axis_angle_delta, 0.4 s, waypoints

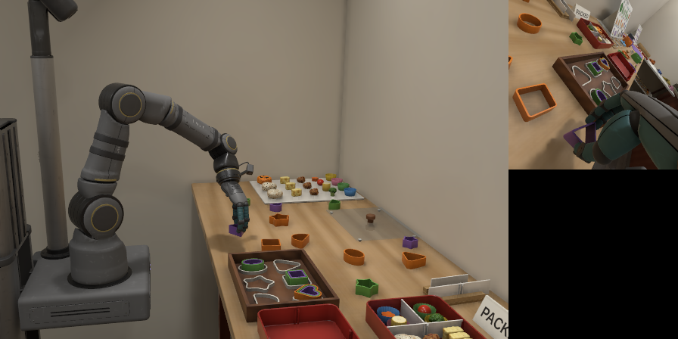R 410 63 73, 0 0 -100, 17 -99 0, 30, tips 13 17 104, 18 58 105, 3 61 105. Base. Camera 198 -1232 547, 18 95 -24, 98 -19 1

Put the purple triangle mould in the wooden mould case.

position: 6.5 -10.3 1.6; rotation: -0.01 -0.01 -1.00 28.6; gripper: 1.5; thumb: 0.0 0.6 -0.1; index: 0.0 -0.4 -0.1; middle: 0.0 -0.3 -0.1
